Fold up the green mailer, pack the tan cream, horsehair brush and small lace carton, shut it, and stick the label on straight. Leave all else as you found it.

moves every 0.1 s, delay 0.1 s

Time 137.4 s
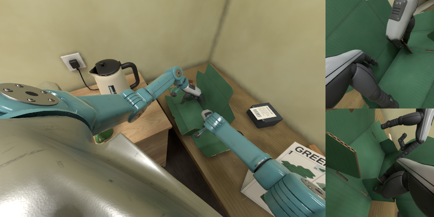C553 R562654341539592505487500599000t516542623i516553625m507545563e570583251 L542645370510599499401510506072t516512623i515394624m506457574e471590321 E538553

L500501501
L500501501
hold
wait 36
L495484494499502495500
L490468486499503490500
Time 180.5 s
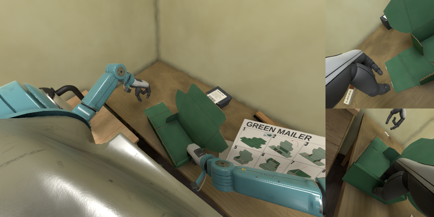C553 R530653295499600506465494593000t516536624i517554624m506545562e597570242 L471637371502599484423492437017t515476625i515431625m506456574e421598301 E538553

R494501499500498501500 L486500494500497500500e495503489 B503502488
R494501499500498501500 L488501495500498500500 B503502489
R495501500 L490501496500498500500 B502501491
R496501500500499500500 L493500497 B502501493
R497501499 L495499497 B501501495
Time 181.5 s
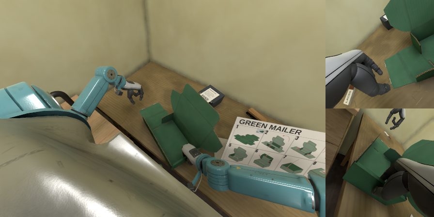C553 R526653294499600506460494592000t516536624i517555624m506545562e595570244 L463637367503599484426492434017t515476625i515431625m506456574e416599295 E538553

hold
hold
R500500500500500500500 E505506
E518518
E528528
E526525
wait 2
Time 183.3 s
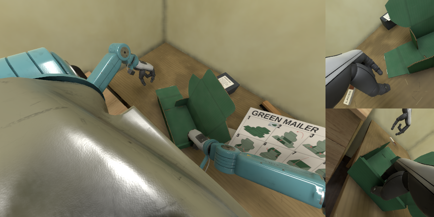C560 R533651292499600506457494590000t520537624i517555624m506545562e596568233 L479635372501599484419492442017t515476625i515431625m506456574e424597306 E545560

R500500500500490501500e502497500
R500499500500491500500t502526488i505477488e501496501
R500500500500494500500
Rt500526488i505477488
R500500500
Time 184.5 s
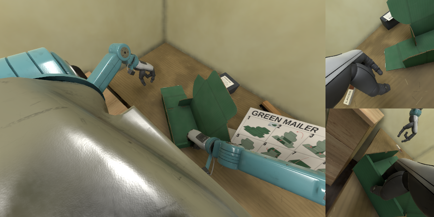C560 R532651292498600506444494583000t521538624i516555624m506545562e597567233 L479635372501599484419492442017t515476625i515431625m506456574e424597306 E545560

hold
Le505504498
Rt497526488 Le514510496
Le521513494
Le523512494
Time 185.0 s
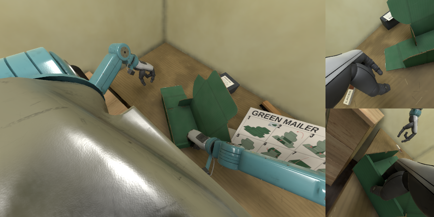C560 R532651292498600506444494583000t521537624i516555624m506545562e597566233 L478635372502599484419492442017t515476625i515431625m506456574e427598305 E545560

hold
Rt497525489i505475487
hold
hold
Rt495523490i504478489 L515500486502506500500
R500500499t494517493i503483492 L529501472503511500500
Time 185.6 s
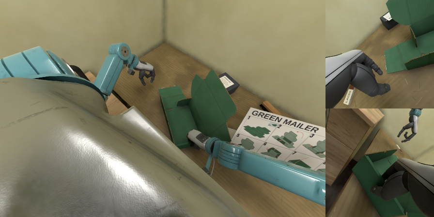C560 R532651292498600506444494583000t520537624i516555624m506545562e597566233 L479635372501599484419492442017t515476625i515431625m506456574e432601303 E545560

R500500498t494513495i503486494 L536502465504514501500e508509484
Rt494510496i502489495 L536501465504514501500e510508486
Rt495509497i502490496 L536501465504514500500
Rt496508498i501492497 L536501465504514500500
Rt498507498i501493498 L535502465503514501500
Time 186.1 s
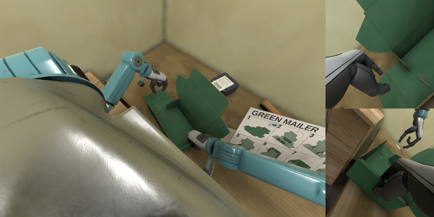C560 R532651292498600506444494583000t515536624i517555624m506545562e598567233 L496636356497600491408494462017t515476625i515431625m506456574e436605296 E545560

Ri501494498 L536502465503514501500
Rt499506498i501494498 L536501466504514500500e514505493
L533501468504513500500e515505493
Rt499505498i501495498 L521501480502509500500
Rm500500501 L508500493
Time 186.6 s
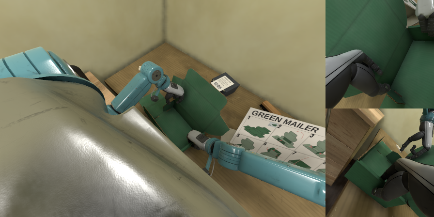C560 R532651292498600506444494583000t515535624i517556624m506545562e598567233 L514637338494600499401494486017t515476625i515431625m507457574e442607292 E545560

hold
hold
Rt499504499i500496499
Rt500501500i500499500
Rt500499500i500501500
Rt500499500
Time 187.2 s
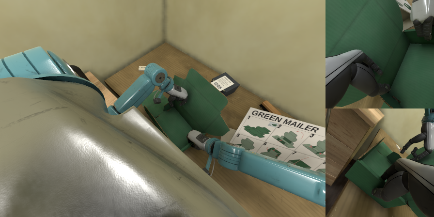C560 R532651292497600506444494583001t515535624i516556625m506545563e598567233 L516637336495600500401495489017t515476625i515431625m507457574e443608293 E545560

Rt500498500i500502500
Rt500497500i500502500
Rt500494500i500506500m500499501
Rt500489500i499513500m500498504
Rt501484500i499518501m500497507
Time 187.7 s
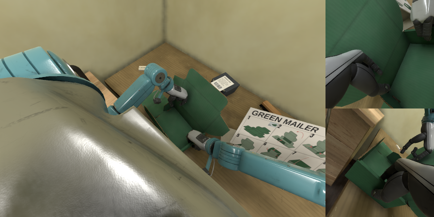C560 R532651292497600506444494583006t515531624i517560625m506545563e598567233 L516637336495600500401495489017t515476625i515431625m507457574e443608293 E545560

Rt501482500i499520501m500500509
Rt500486500m500501509
Ri500508500m500502507
Rt500496500m500502507
Rm500501506
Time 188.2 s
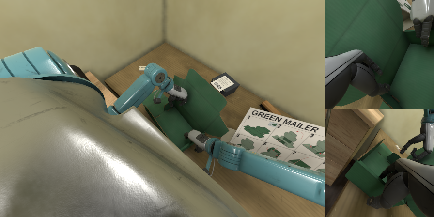C560 R532650292497600506444494583037t515511624i515583626m506543571e598566233 L516637336495600500401495489017t515476625i515431625m507457574e443608293 E545560

Rm500502507
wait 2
Rm499502506
Rm499502506
R500502500
R500500499m500502506 L496500501500499500500
R500499499 L477500503500493500500
R499496499 L457500506500487500500
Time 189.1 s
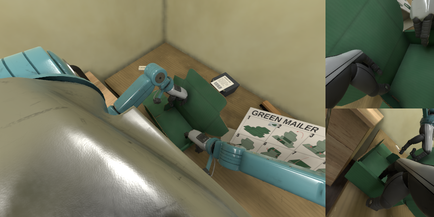C560 R532650292497600506444493583040t515509624i515584626m506544576e598566232 L515636336495600500401495488017t515476625i515431625m507457574e442608292 E545560

R499488500 L446499507500485500500
R500479500m500500499 L444499507500484500500e469492472
R501475500m500499496 L444499507500484500500e473491470
R500475501500501500500 L448500507500485500500
R494479508499507500500m500499497 L467500504500491501500
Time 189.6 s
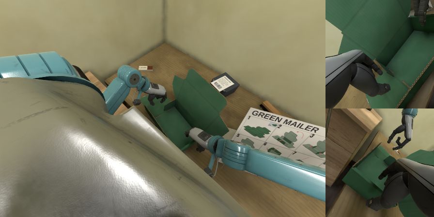C560 R532642291497600506444494583040t515509624i515584626m506545578e600561233 L489636340496600498407495463017t515476625i515431625m507457574e426604279 E545560

R489484515498514500500 L488500502
R488490519498517500500
R490494519499518500500 L501500501500500500500
R491497516499518500500
R492500513499518499500e484513510
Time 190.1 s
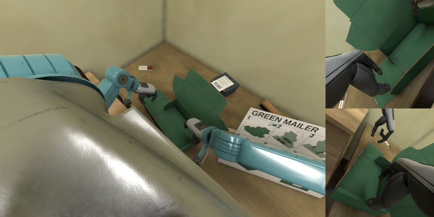C560 R528634298498600504465496593040t515509624i515584626m506544575e596563237 L481636341495600498411495456017t515476625i515431625m507457574e423602276 E545560

R493502510499517499500e483512510
R493502509499517500500e483514508
R491503508499518500500e480515508
R490505508499518500500
R487506510499517500500e473520507
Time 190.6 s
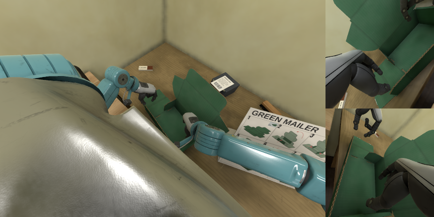C560 R524635304500600501496499600040t515509624i515584626m506544575e587570242 L481636341495600498411495456017t515476625i515431625m507457574e423602276 E545560

R487506510499516499500e472523504
R492504506499510499500e480516502
R497501502500504500500
hold
hold
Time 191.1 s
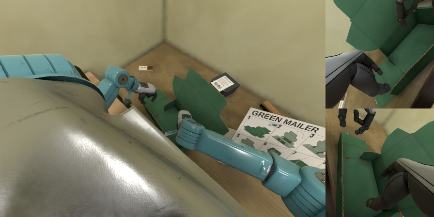C560 R519637307500600500518500598040t515509624i515584626m506544575e577578244 L481636341495600498411495456017t515476625i515431625m507457574e423602276 E545560

R500513501e494513492
R500526501500501500500e487526484
R500533501e483531480
R499532501e481529481 L499502499500499500500
R499532501500501500500e480526481 L496510498501493499500
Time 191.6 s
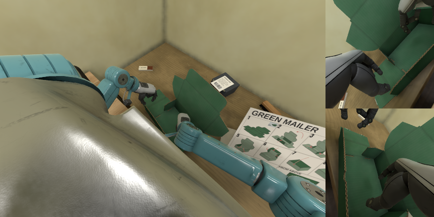C560 R519646308500600500519500598040t515509624i515584626m506544575e572586239 L481636341495600498411495456017t515476625i515431625m507457574e423602276 E545560

R500530501e479523482 L493519496501488498500e499498477
R500524500e483516486 L494525496501491499500e494495484
R500518500e488510491 L498525499500496500500e495497494
R500514501e491507494 L505517505500496499500e500500502
R500513500e492506495 L511508509501493498500e502502505
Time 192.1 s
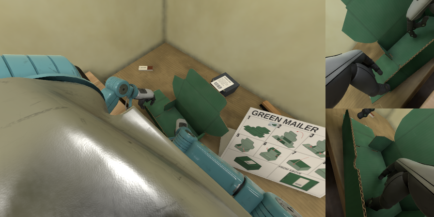C560 R519660308500600499520501598040t515509624i515584625m506544575e563596231 L479645340497600498417496445017t515476625i515431625m507457574e422602269 E545560

R500513498i500503500 L514502510503489498500e504503503
R501513497i501504500 L515501510503486497500e508504498
Ri501505500 L516499507504485495500e511505491
Rt501502501 L516499503506485494500e513504484
Rt502502501i502506501 L515499499507485494500t500497499e513503477
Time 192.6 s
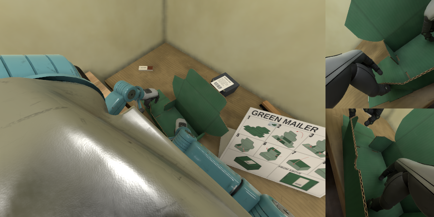C560 R519660310499600501520499598039t514508624i514581625m506544575e562597231 L486647344502600502429503429019t515478625i515431625m507457574e425603269 E545560

L514499496508485494500e514501473
Ri502506501 L513499494509486494500e516499468
Ri502507501 L513498492509488494500t501497500e517497468
L513499489505493497500t502498500e511498479
R501514497499500499500i502508501 L513501488499498500500e503500495
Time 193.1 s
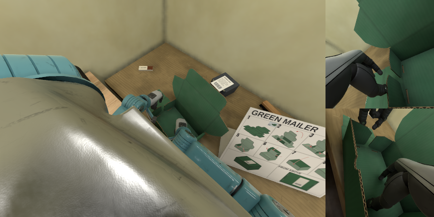C560 R519660310499600501520499598039t515509625i515582625m506544575e562597231 L493646342511598519451521416017t513475624i515431625m507457574e433603256 E545560

R501514498t502501500i502508500 L511503487494503503500t503500500e492501511
L508503487491506506500e485501522
L506503486490508507500e482501530
Ri501508500 L505504486489509507500t502502500e483500533
Rt503502500 L502504485488510508500
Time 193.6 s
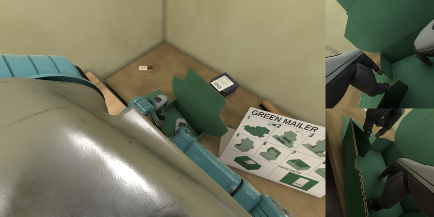C560 R519660310500600501520499598040t514509624i515584626m506544575e561597231 L498646335505599509445511417015t515473624i515431625m507457574e429604262 E545560

Ri501508500 L500502488490510507500t501503501
L500496501498505501500
Rt503503500 L500490515505500495500t500503501
L499485521505500495500
L495484522502502498500t499502500
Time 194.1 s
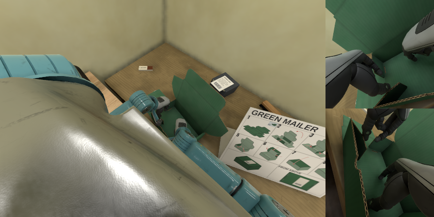C560 R518660310500600501520499598040t514509624i515584625m506544575e561597231 L499645332500600501436501423017t517476625i515431625m507457574e425603271 E545560

Rt504503501 L484487526498504499500t499501500
L473492529495506500500t499500500
L469496532494507500500t499499500
L471499534494507500500
L475504537494506500500
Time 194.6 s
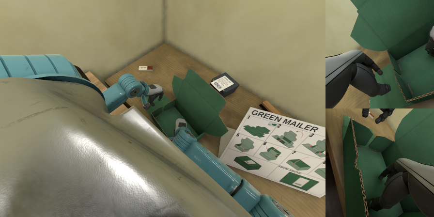C560 R519660310500600501520499598040t514509624i515584625m506544575e562597231 L489639345502600497430500429018t516477625i515431625m507457574e415597285 E545560

L480508540495505499500
Ri500508499 L482510542495505499500
L482512541495505500500
L482517538496505500500
Rt503503500i500502500 L484522532496504500500
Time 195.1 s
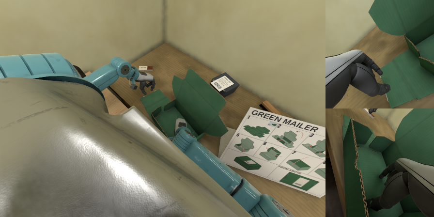C560 R518660309499600500520500598042t514509624i515588625m506544575e561597231 L478643365502599487423493437017t515476625i515431625m507457574e410589303 E545560

Rt502506500i500494501m500500498 L490516519
Rt501507500i500491501m500500497
Rm500500497
Rm500500497 L500501501
Rm500500497
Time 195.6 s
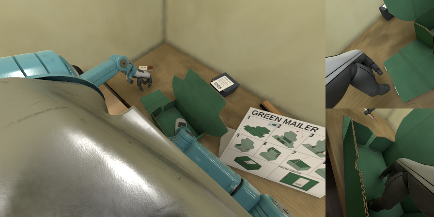C560 R518660310499600501520499598042t513508624i514586625m506544572e561597231 L474649373502599484421491440017t515476625i515431625m507457574e413588310 E545560

hold
Rm500500497
hold
Rm500500497
L501502501
Rm500500497
hold
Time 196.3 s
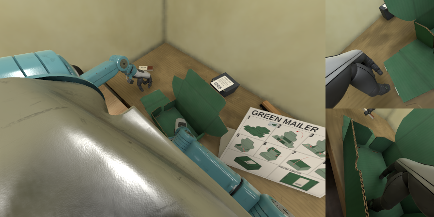C560 R518660310499600501520499598042t513508624i514586625m506544566e561597231 L474649373501599484421491439017t515476625i515431625m507457574e413588310 E545560

hold
Le506508495
Le516519488
Le524525484
Le528524485
L500501501e530522487
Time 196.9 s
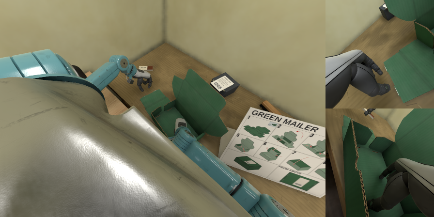C560 R518660310499600501520499598042t513508624i514586625m506544564e561597231 L474649373502599484421492439017t515476625i515431625m507457574e419594306 E545560

Le533521489
Le535518490
Le527512494
hold
hold
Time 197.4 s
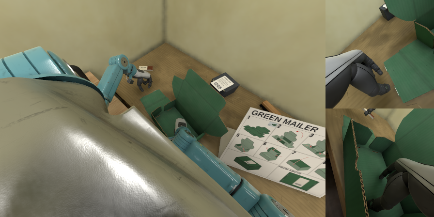C560 R518660310499600501520499598042t513508624i514586625m506544564e561597231 L474649373502599484421492440017t515476625i515431625m507457574e435604300 E545560

hold
hold
L500504501
L500512501
L500520501
L500523502
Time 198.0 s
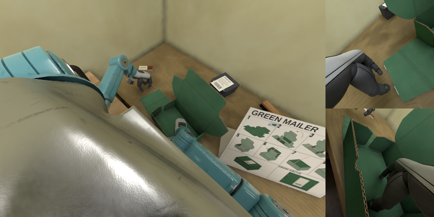C560 R518660310499600501520499598042t513508624i514586625m506544564e561597231 L473651373501599484421491439017t515476625i515431625m507457574e436604300 E545560

L500520502
L500512501
L500505501
L500503501
hold
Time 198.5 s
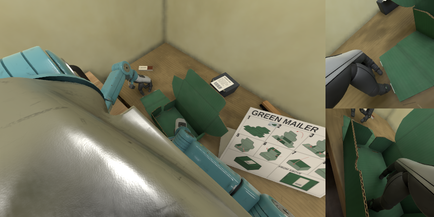C560 R518660310499600501520499598042t513508624i514586625m506544564e561597231 L473659373501599484421491440017t515476625i515431625m507457574e437604300 E545560

L500503501
hold
hold
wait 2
L500502500
L500503500
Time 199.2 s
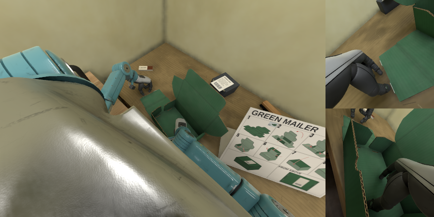C560 R518660310499600501520499598042t513508624i514586625m506544564e561597231 L473660374501599484421491439017t515476625i515431625m507457574e437604300 E545560

L500504501
hold
L500503501499500500500i500499500
hold
hold
